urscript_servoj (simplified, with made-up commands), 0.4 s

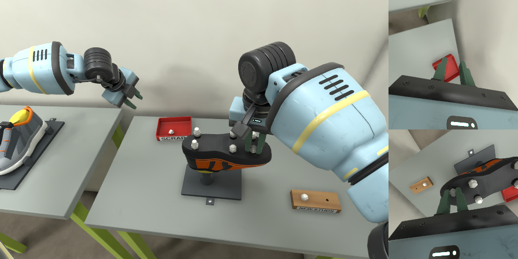R joints 89 20 -73 85 75 -100 49, 509 -85 215, 0 0 -100, -23 97 0, 15. L joints 82 59 -80 101 -124 69 136, 544 360 153, 41 9 -91, 91 -3 41, 30. Torso joints 491. Base. Camera 168 -192 638, 54 44 -72, 56 -82 -9
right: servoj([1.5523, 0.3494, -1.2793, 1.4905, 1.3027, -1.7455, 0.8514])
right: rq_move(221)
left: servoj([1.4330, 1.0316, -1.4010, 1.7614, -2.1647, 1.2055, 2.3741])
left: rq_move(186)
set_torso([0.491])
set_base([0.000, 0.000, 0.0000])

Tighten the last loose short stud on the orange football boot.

right: servoj([1.4935, 0.3313, -1.1973, 1.4887, 1.2387, -1.8000, 1.7884])
right: rq_move(237)
left: servoj([1.4306, 1.0307, -1.4024, 1.7595, -2.1652, 1.2035, 2.3741])
set_base([0.000, 0.000, 0.0001])
